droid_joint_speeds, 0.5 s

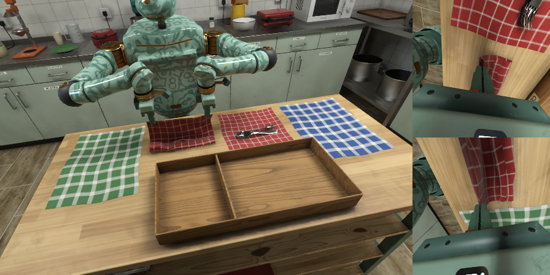R joints 93 30 -73 110 145 -135 42, 439 -108 110, -16 0 -99, 99 -3 -16, 2. L joints 101 34 -83 109 141 -122 27, 445 120 101, -16 0 -99, 99 -3 -16, 2. Torso joints 227. Base. Camera 1206 -14 606, -76 12 -63, 21 98 -6

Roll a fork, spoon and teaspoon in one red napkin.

[0.15, -0.10, -0.10, -0.49, 0.11, -0.03, -0.33, 1.00, 0.05, -0.16, -0.01, -0.47, 0.15, -0.14, -0.21, 1.00, -0.003, 0.000, 0.000, 0.000]
